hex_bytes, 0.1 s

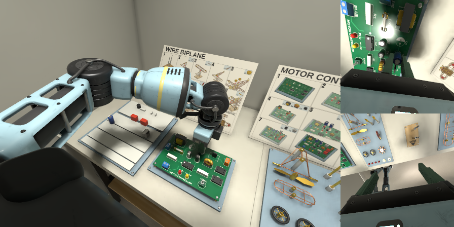R 490 165 -18, 0 100 0, 85 0 -52, 110. L 115 447 333, 0 100 0, 52 0 85, 21. Base. Head 31 41. Camera 489, 0 66 75, 100 0 0

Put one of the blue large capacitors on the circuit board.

8008008008008008000008007FE819800800800DDF800800800800800
